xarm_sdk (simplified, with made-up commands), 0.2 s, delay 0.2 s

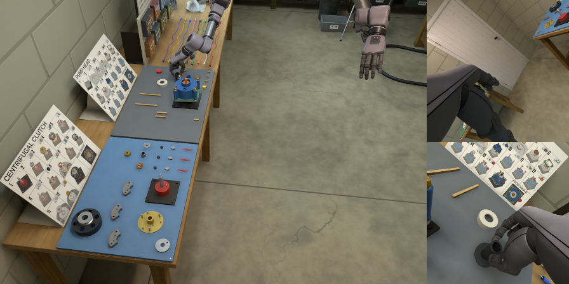R 274 -548 50, 0 0 -100, 29 -96 0, 8, tips 14 31 123, 22 65 125, 5 44 65, -12 41 57, -27 38 52. L 522 387 408, 26 20 -94, -95 24 -21, 96, tips 15 12 123, 26 -105 124, 5 -106 125, -16 -106 122, -40 -102 103. Base. Camera 1867 171 1213, -68 -22 -70, -30 95 0
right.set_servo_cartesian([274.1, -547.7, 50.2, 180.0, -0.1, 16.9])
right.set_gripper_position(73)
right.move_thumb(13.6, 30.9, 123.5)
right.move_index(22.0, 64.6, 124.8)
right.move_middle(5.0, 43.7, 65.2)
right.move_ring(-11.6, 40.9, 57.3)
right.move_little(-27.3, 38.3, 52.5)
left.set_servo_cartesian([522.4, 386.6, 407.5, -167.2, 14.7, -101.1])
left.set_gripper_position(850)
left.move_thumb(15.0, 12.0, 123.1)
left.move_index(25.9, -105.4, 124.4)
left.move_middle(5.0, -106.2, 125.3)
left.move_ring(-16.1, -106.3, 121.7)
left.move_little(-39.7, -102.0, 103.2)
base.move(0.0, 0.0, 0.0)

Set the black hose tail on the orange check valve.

right.set_servo_cartesian([273.6, -548.4, 103.3, 180.0, -0.1, 16.9])
right.set_gripper_position(0)
right.move_thumb(16.9, 45.3, 118.9)
right.move_index(21.2, 50.1, 120.2)
right.move_middle(5.0, 44.7, 63.2)
right.move_ring(-11.4, 41.1, 56.9)
right.move_little(-27.3, 39.2, 50.9)
left.set_servo_cartesian([522.3, 386.5, 407.3, -167.3, 14.7, -101.1])
base.move(0.1, 0.0, 0.0)
